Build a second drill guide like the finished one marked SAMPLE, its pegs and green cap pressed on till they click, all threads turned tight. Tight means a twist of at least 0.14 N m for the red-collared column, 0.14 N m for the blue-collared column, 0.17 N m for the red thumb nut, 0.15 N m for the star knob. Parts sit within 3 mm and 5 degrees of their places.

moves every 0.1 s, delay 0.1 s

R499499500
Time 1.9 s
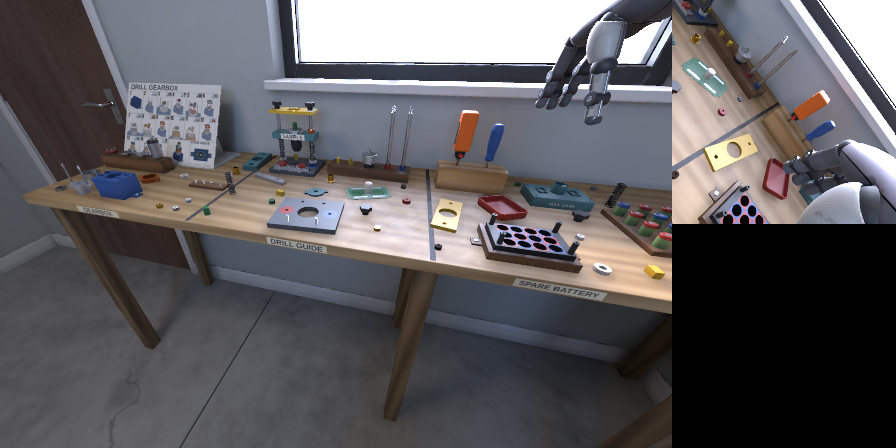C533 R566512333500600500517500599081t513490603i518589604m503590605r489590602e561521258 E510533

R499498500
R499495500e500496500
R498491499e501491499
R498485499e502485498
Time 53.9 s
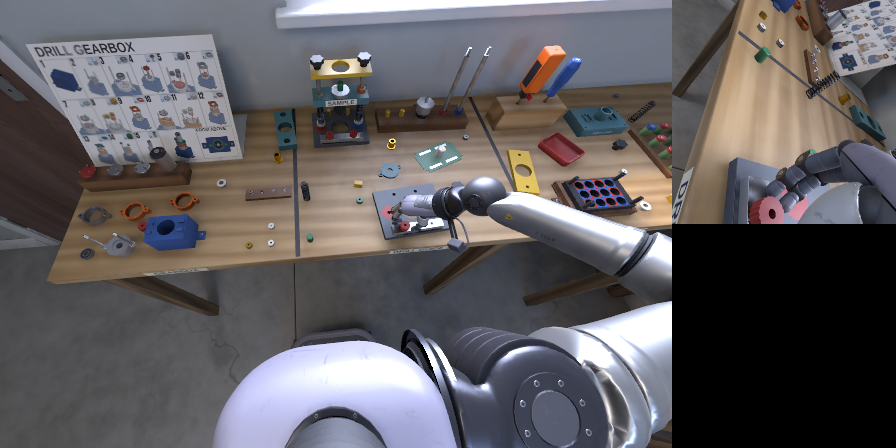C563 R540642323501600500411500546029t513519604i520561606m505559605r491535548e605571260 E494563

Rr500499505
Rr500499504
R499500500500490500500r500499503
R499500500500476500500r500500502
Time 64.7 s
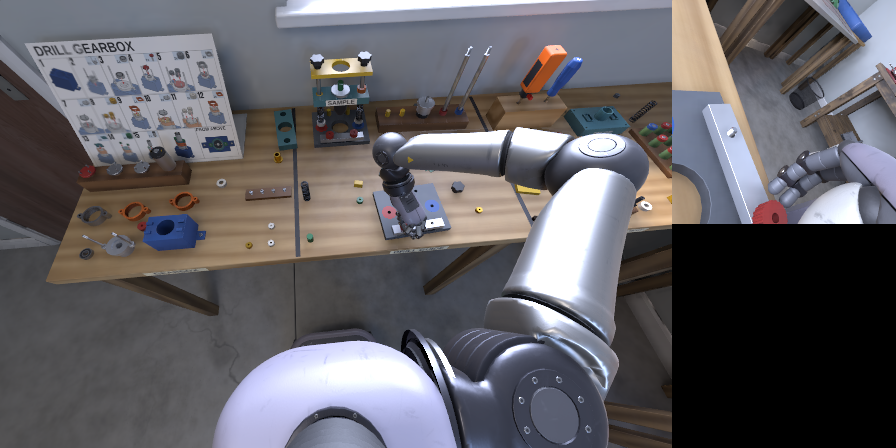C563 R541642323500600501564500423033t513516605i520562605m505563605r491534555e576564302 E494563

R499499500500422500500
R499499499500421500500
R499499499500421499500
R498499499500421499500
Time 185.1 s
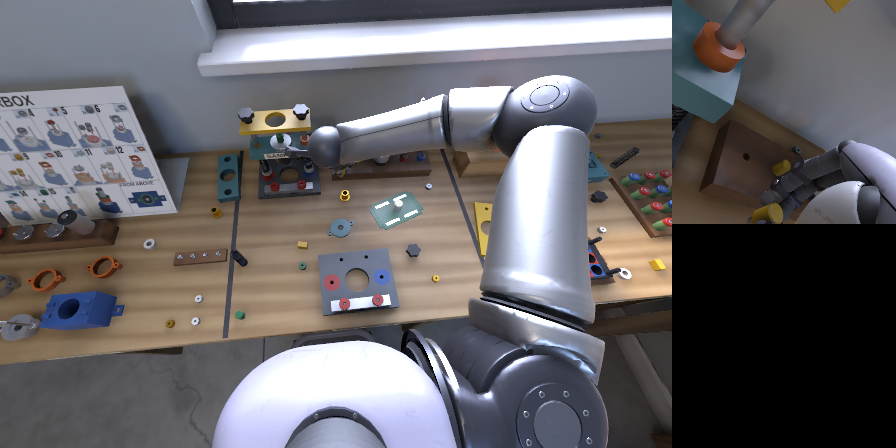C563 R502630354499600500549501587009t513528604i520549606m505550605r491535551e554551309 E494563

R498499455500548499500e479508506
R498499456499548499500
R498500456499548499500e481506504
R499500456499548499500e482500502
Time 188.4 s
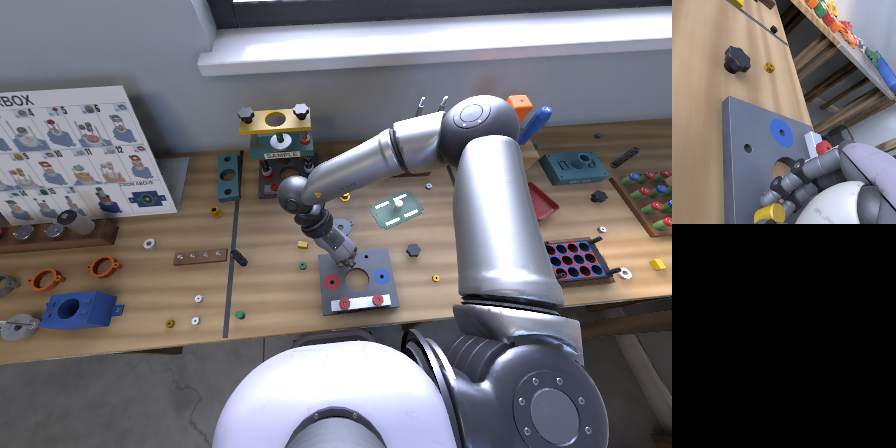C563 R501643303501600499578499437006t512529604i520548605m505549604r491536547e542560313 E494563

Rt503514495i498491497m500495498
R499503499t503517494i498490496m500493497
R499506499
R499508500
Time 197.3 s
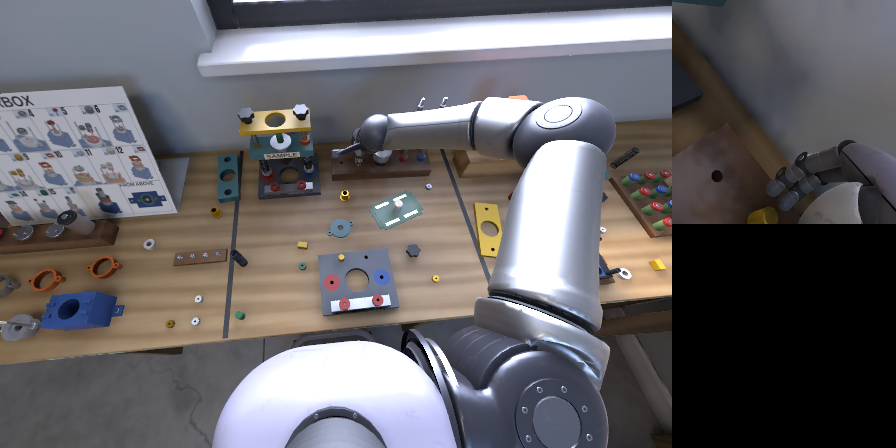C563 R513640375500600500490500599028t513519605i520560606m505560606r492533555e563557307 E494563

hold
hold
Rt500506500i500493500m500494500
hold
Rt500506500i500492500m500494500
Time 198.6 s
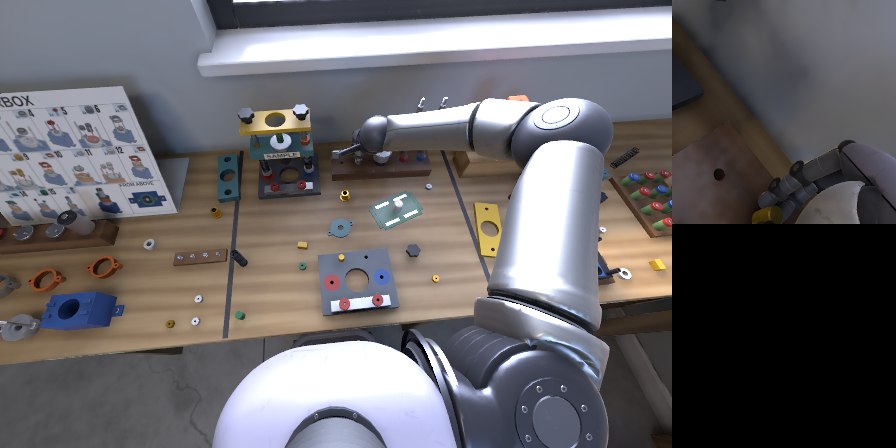C563 R513640375500600500490500600008t512528605i520547606m505550605r492534554e563557308 E494563

R500474483500513500500e508486493
R500478471500522499500t501505499r500501499
R501483460500531499500
R501488454500538500500
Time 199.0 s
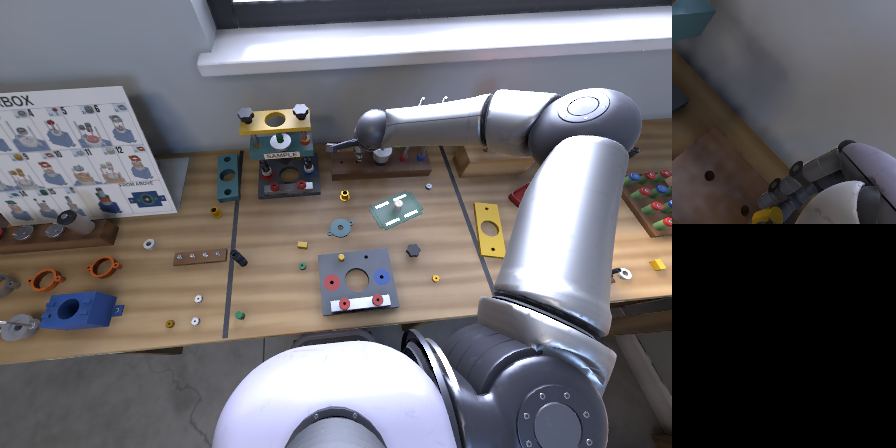C563 R513633369500600500506500600008t512528605i520547606m505549605r492534552e565553306 E494563

R501491452500542500500t502506498r500500499
R501494453500545500500
R501496454500546499500i499496498
R501498455500547499500e481501508
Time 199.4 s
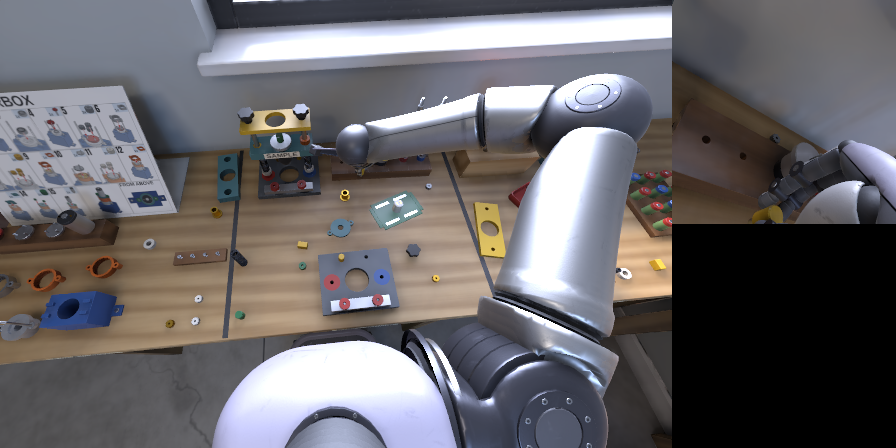C563 R514630355499600500549501587007t513528604i520547606m505549605r492534551e563549305 E494563

R501498456500547499500e481504508
R501499456499548499500e483507508
R500499457499548499500
R500499457499548499500
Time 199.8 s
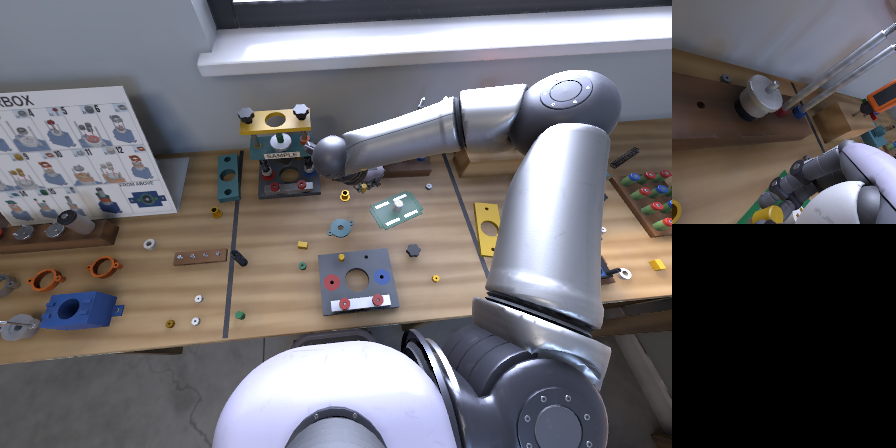C563 R515630341499600500586500551007t513528604i520547605m505549605r492534551e558549308 E494563

R500500457499547499500
R501500456500547499500
R501501455500547500500
R501502453500546500500
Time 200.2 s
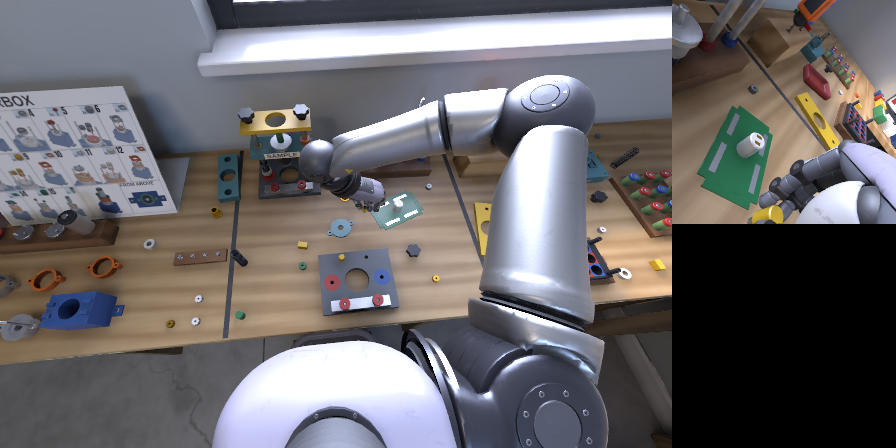C563 R515630328500600500600500502007t513528604i520547605m505549605r492534551e554551309 E494563

R501504451499545500500
R501507452499542499500
R501510456499536499500
R501516465500528499500
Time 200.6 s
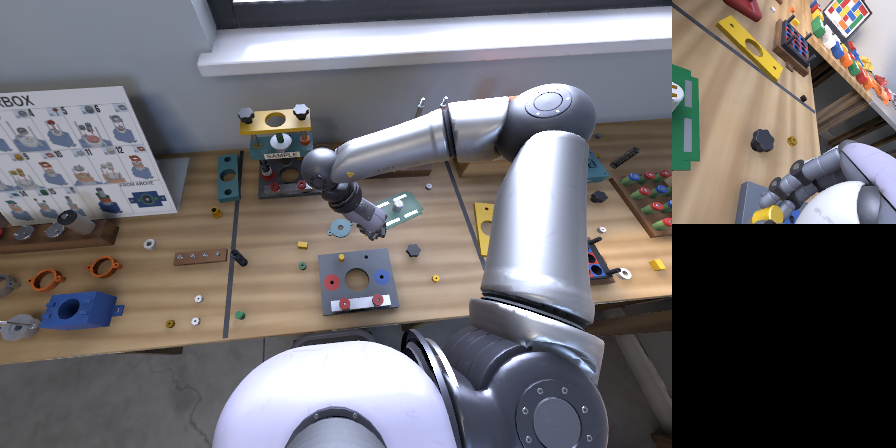C563 R515631313500600500589500455007t513528604i520547605m505549605r492534551e557554309 E494563

R501523476500519500500
R500523487500511500500
hold
R499508498
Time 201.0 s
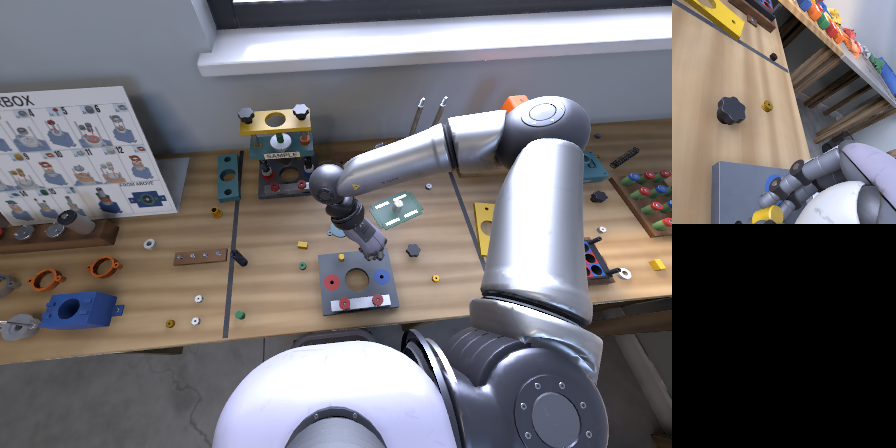C563 R516638305500600500578500437007t513528604i520547605m505549605r492534551e558558310 E494563

hold
hold
hold
hold
R499502500t502509497i499494498m500496498r500501499
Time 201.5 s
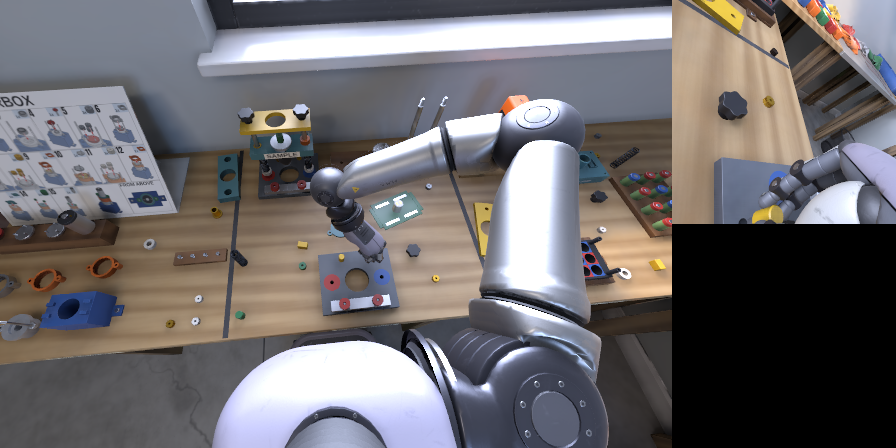C563 R516639305500600500577500437007t513528604i520547605m505549605r492534551e558559310 E494563

R500504500t502514495i498492497m500494497r500501498e503505500
R500506500499500500500t502515495i498491497
R500507500m500494498r500501498
R499508500r500501498
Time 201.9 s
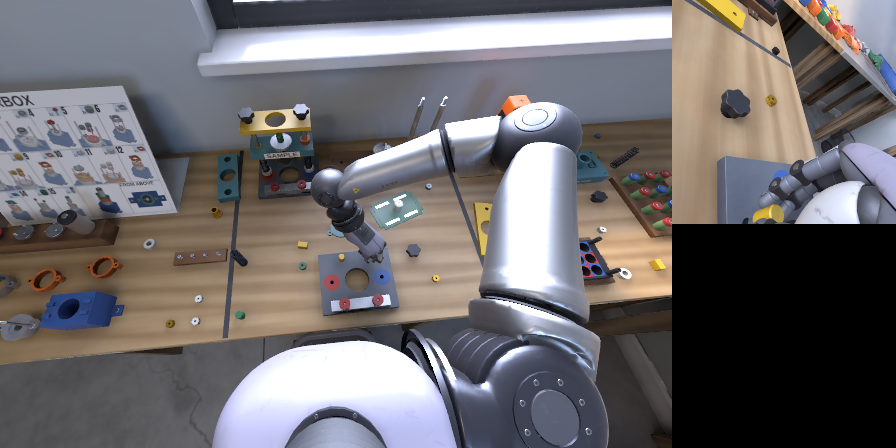C563 R516641305500600499577500437006t513529604i520547606m505549605r492535549e558560310 E494563

R499509500
R499507499
hold
hold
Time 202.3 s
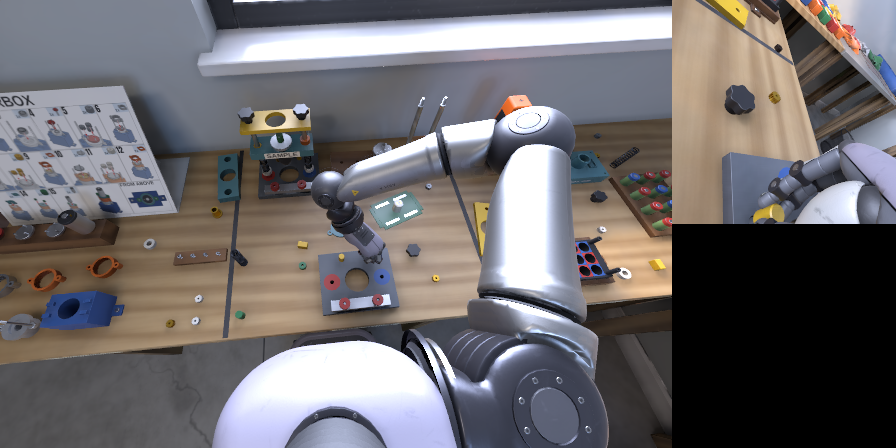C563 R516643305500600499577499437005t513530604i521547606m505549605r491536547e558562311 E494563

hold
R499504500t503516494i497490496m500493497
R499506500t503518493i497489496m499491496
R499509500
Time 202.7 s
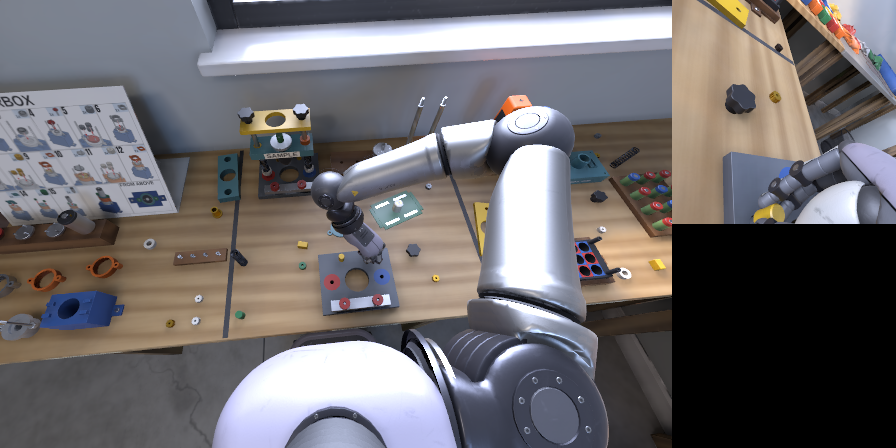C563 R516643305500600499577499437005t513530604i520547606m505549605r491536547e558562311 E494563

R499511500
R499512500t503518493i498488495
R499514500
R500514500
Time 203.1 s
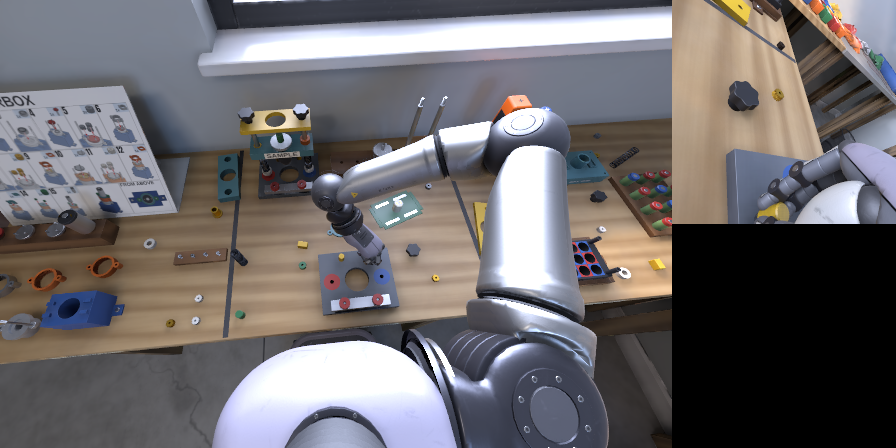C563 R516645306500600499577499437003t514531604i521545605m504549605r491536547e557563311 E494563

R500513499
Rt500516493i496493497
hold
hold
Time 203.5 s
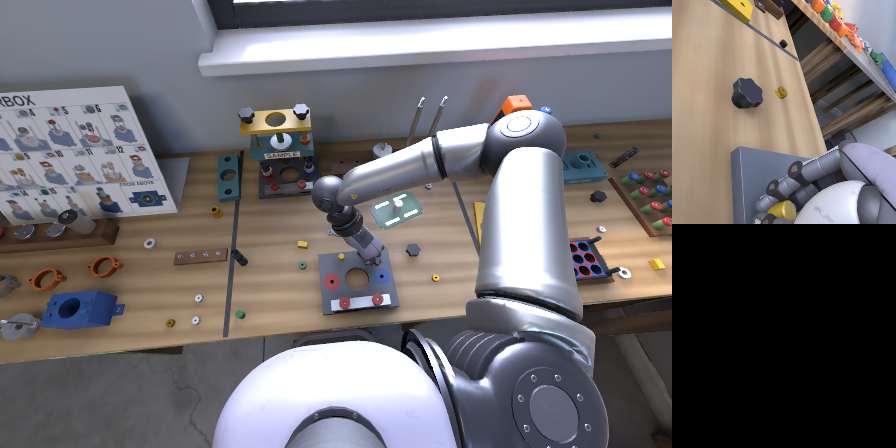C563 R516646306500600500577500437001t515532603i520543604m504548604r491536547e557564311 E494563

R499509499
R499505499
R499500498
R499497498
R499495498
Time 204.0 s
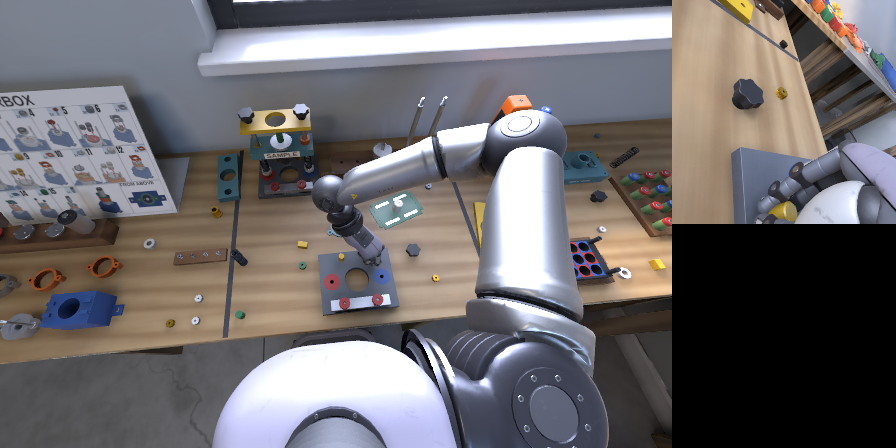C563 R516646306500600499577499437002t515532603i519543605m503549605r491536547e557563311 E494563

R499495499
hold
hold
Rt501515494m501489494
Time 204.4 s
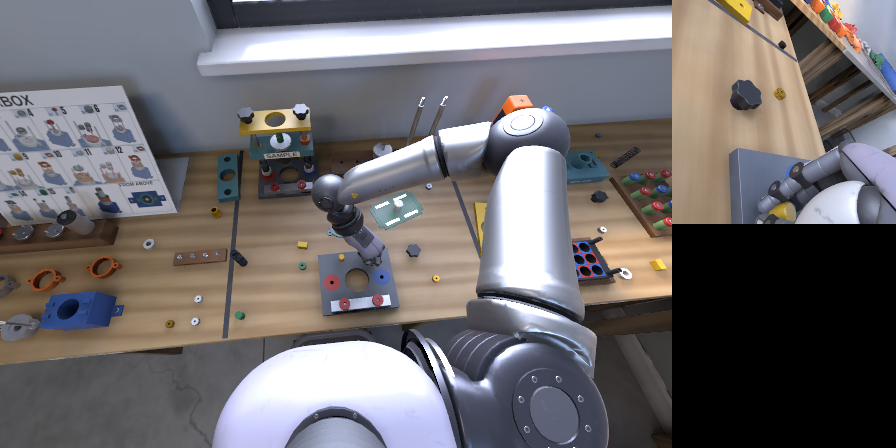C563 R516645305500600499577499437002t514532603i519543605m503550606r491536547e557563310 E494563

hold
hold
Rt501508497i499496498m501494497
Rt500500499i500499500m500499500
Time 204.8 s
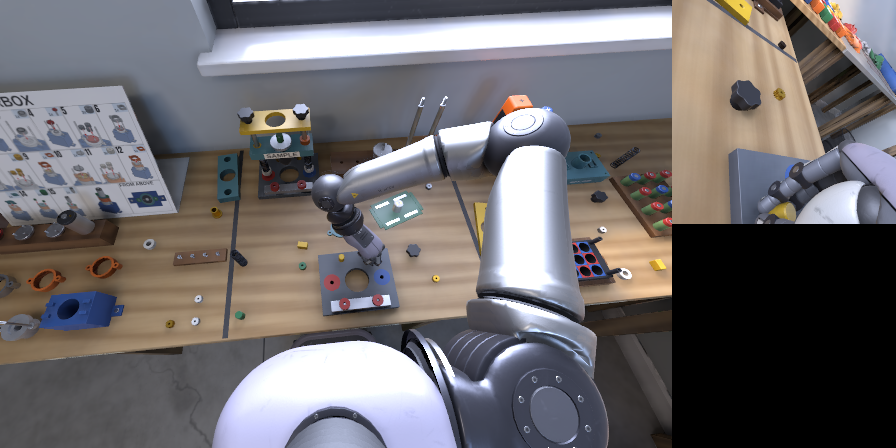C563 R516645305500600499577499437002t514532603i519543605m504550606r491536547e557563310 E494563

Rt500498500i500502500m500501500
Rt500497500i500503500m499502500
Rt500497500i500505500m500503499
Rt500492500i500513500m500507499r500499502
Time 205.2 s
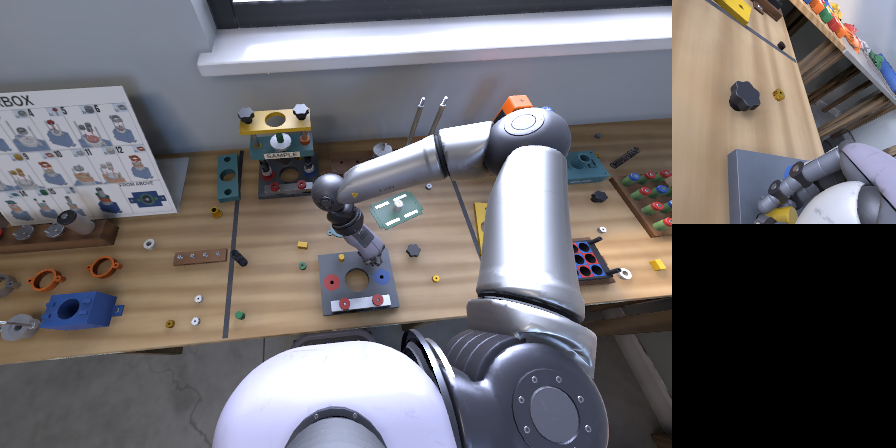C563 R516644305500600499577499437006t514530603i519545605m503553606r491536547e557562310 E494563

R499500499t499490501i500514500m501508499r500499504
Rt499492501i500510500m502505500r500499504
Rr500499505
Rr500499504
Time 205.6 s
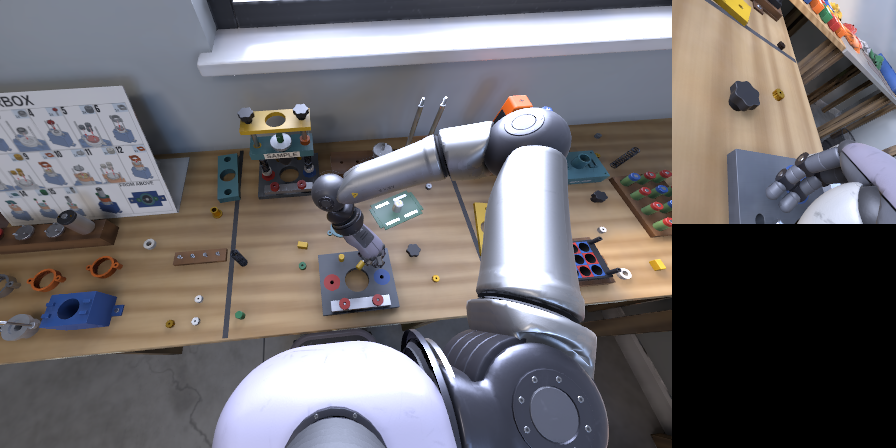C563 R516644305500600499577499437025t513521604i520558605m504560605r492535551e557562310 E494563

Rr500499504
R499498499501500500500
R499497499
R499496499
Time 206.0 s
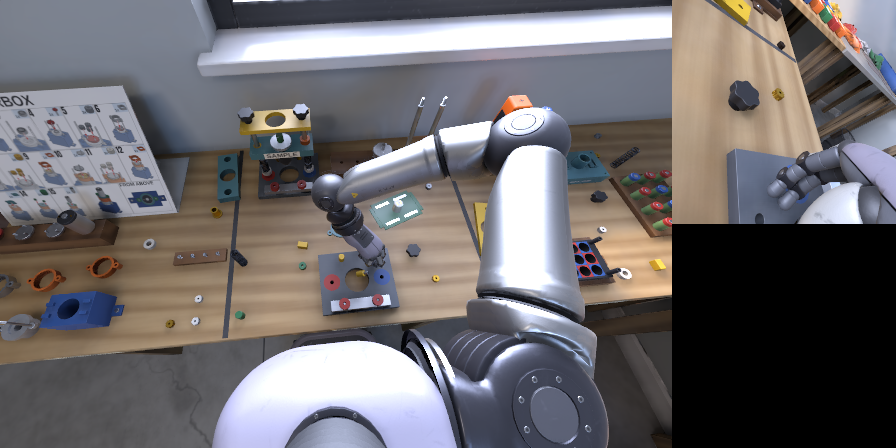C563 R516644305500600499577499437027t513520604i520559605m505560605r492534555e557562310 E494563

hold
hold
hold
hold
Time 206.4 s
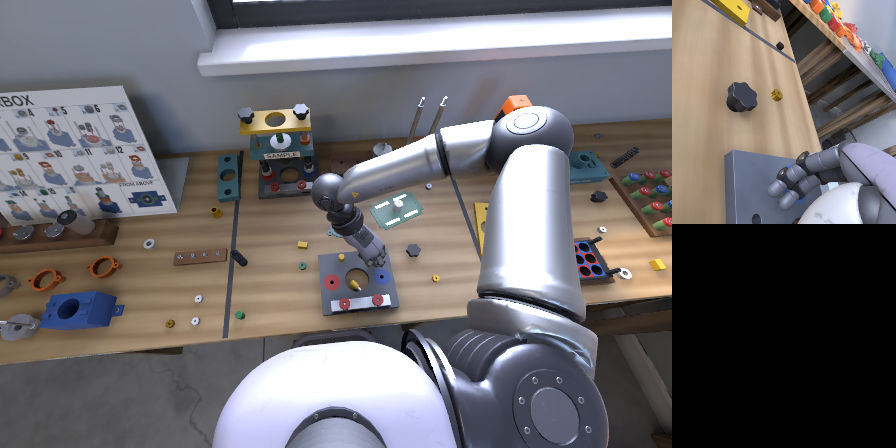C563 R516644305500600500577500437027t513519604i520559605m505560605r492534556e558562310 E494563

hold
hold
hold
hold
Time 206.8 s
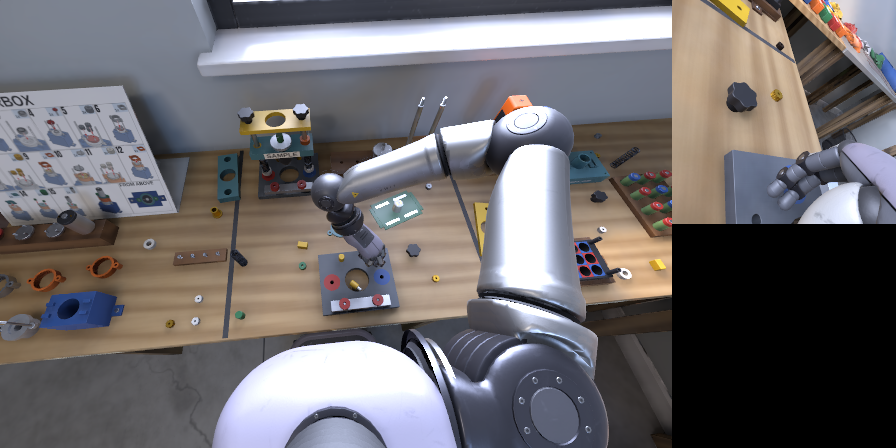C563 R516644305500600500577500437027t513519604i520559605m505560605r492534556e558562310 E494563

Rt500498501i500503501m500498499
Rt500491502i499511502m499489492
Rt500480501i496521501m499479478
Rt500475499i495525499m500481467
Rt500478497i494519497m501488470
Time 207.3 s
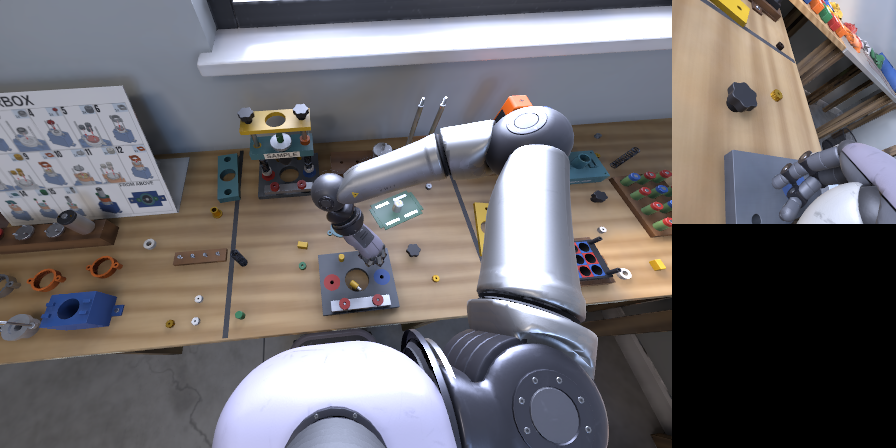C563 R516644305500600500577500437040t513507606i518574607m504544591r492534556e558562310 E494563

Rm501496481
Rm501499490
Rm500500494
hold
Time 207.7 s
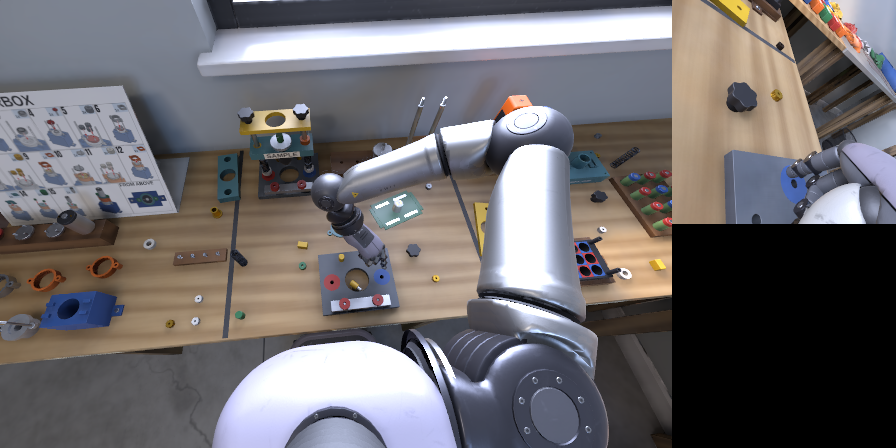C563 R516644305500600500577500437060t513490603i513589604m505537565r492534556e558562310 E494563

R499497498500503499500t500511501i500490501
R497492496499512498500t500518502i500484502
R495487493498521497500i500485501
R494485490496530497500t500513500i500488500
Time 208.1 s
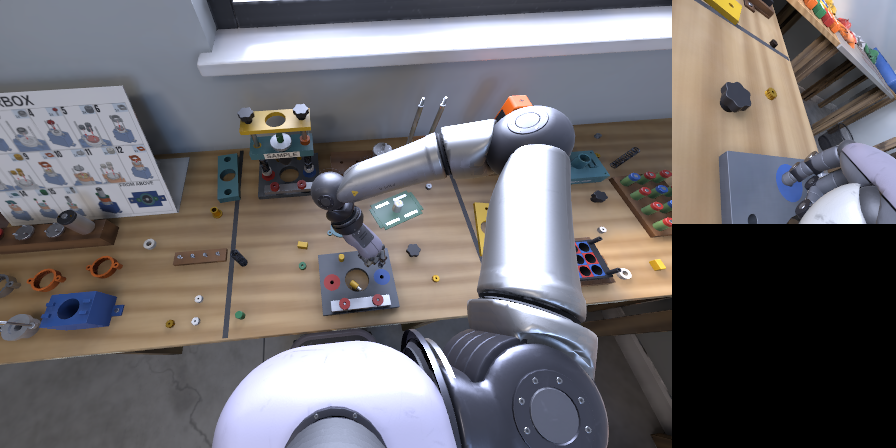C563 R516642304501600499573499432043t513501605i513577606m505537562r492534556e558562310 E494563

R493486488495535497500t500511500i500490500
R493491487494539497500t500511500i500489500
R493496486493542497500t500510500i500488500
R493499486492543498500t500508500i500494500
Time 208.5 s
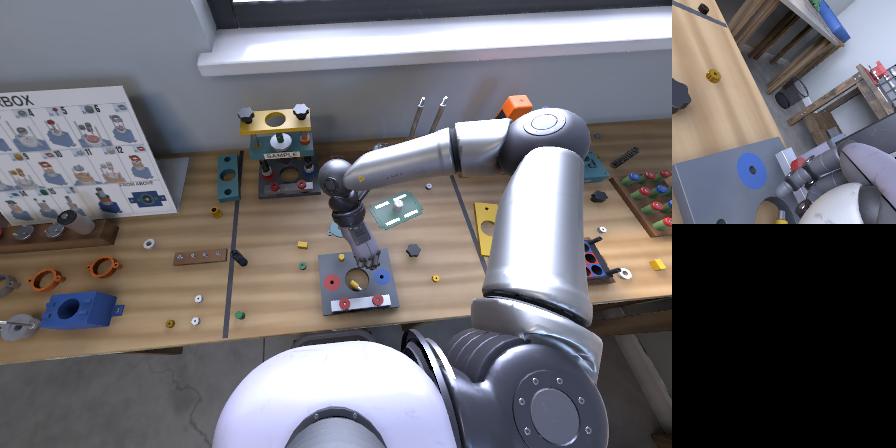C563 R514639301503600493542493410023t513515605i513564606m505537562r492534556e561561309 E494563

R493500486492544498500t500503500i500494500e530512487
R494500486492544499500t500503500
R494500485492543500500i500496499
R494500486493543501500t501508498i501491498m500500499r500500499
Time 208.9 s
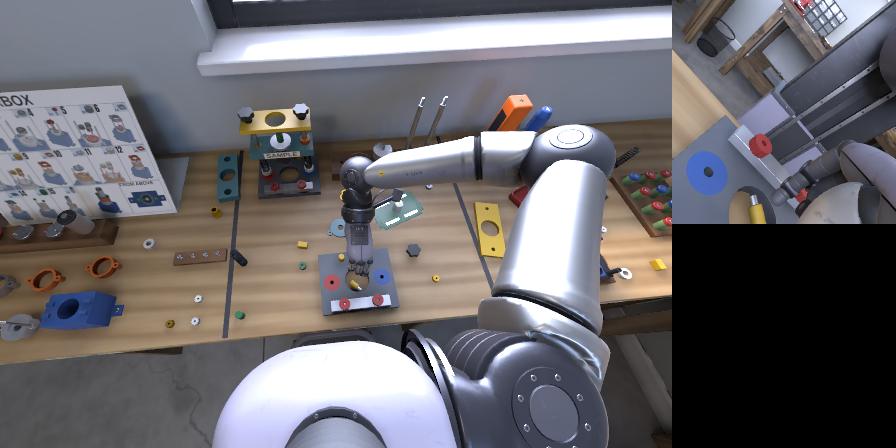C563 R512639296499599484496484401014t513520605i513557606m505537562r492534556e570564305 E494563

R494500485493543502500t500502500i500499500m500500501r500499500
R494501486493542503500r500499500
R495500487494536503500i499504501m500500501r500500501
R496500492496525503500r500501500
